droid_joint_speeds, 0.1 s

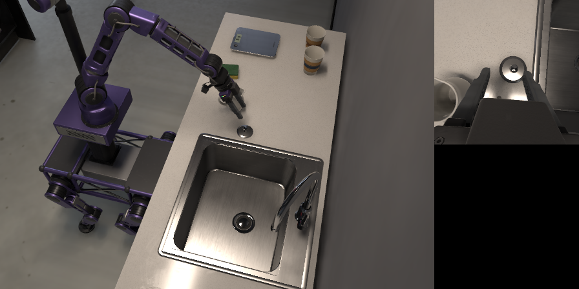R joints -37 24 -33 102 18 29 -5, 608 87 279, 50 0 -87, 2 -100 1, 50. Torso joints 86. Camera 776 -946 1533, -14 55 -82, 97 26 1

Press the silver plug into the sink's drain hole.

[0.25, 0.28, 0.12, 0.02, 0.54, -0.21, -0.53, 0.37, 0.001]
